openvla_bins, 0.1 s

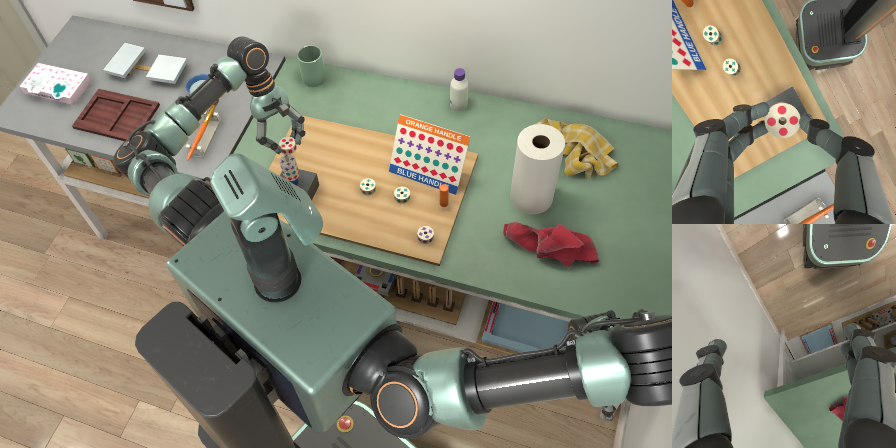R 446 309 1375, 12 55 83, -72 -53 45, 126, tips 0 -75 146, 12 74 147, -12 74 147. L -116 -190 1707, 30 72 62, -80 55 -25, 30, tips 0 24 145, 12 -24 146, -12 -23 146. Base. Camera 1516, -12 -55 -83

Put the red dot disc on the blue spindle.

128 128 128 128 128 128 255 128 128 128 128 128 128 128 128 128 126 130 130 128 128 128 31 128 128 128 128 128 128 128 128 128 128 128 128
